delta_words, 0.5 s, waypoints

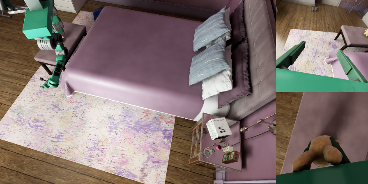R -1192 1656 1939, -11 89 44, 97 0 25, 48. L -957 1398 901, -74 57 36, 45 3 89, 104. Base. Camera 1648, 0 87 50, 100 0 0

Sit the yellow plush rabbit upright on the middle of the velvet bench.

R left 1 down 7 tipaway 0 open 40 L right 0 B500500500
